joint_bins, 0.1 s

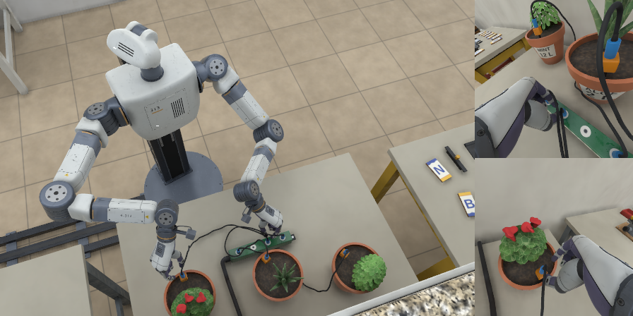R joints 103 43 -105 103 57 -88 131, 631 -241 229, 30 15 -94, 46 -89 0, 18, tips 15 24 124, 15 70 125, 7 44 75, -10 40 66, -21 39 59. L joints 49 20 -51 92 10 -94 98, 656 113 97, 25 -24 -94, -68 -73 0, 1, tips 15 -35 123, 16 -59 125, 7 -43 72, -9 -41 64, -21 -39 58. Torso joints 672. Base. Camera 1007 -219 1540, -42 24 -87, 52 85 -1

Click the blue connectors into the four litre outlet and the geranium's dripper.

127 126 128 126 127 129 128 46 128 128 128 128 128 128 128 128 128 128 128 128 128 128 128 128 127 127 125 127 130 128 4 128 128 128 128 128 128 128 128 128 128 128 128 128 128 128 128 128 128 128
